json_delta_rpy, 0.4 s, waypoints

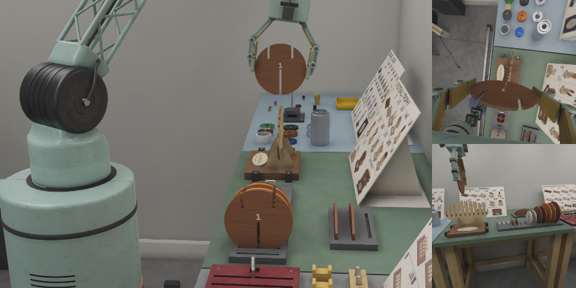R 732 -432 292, -2 15 -99, -1 -99 -15, 156. Base. Camera -1321 -517 700, 95 13 -29, 13 -99 -3

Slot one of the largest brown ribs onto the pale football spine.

{"arm": {"position": {"x": 3.4, "y": 0.0, "z": -140.2}, "rotation": {"roll": -0.2, "pitch": -1.0, "yaw": 0.0}, "grip": 0.84}, "base": {"forward": -0.1, "left": 0.0, "turn_left": 0.0}}
